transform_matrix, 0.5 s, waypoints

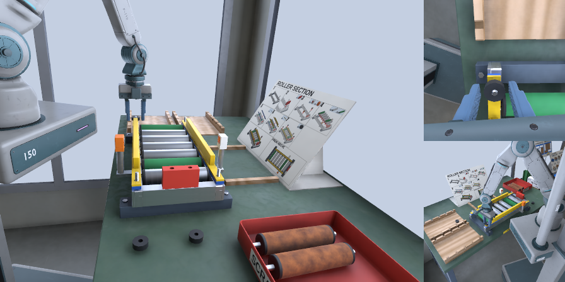R 239 359 92, 0 0 -100, 89 45 0, 41. Base. Camera 601 -544 367, -7 94 -34, 99 11 9
matrix: -0.448 0.894 0.002 0.239 0.894 0.448 -0.001 0.359 -0.001 0.001 -1.000 0.092; gripper: 0.041
base: 0.000 0.000 0.000

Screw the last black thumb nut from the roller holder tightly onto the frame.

matrix: -0.467 0.884 0.002 0.240 0.884 0.467 -0.001 0.360 -0.002 0.001 -1.000 0.112; gripper: 0.039
base: 0.000 0.000 -0.001
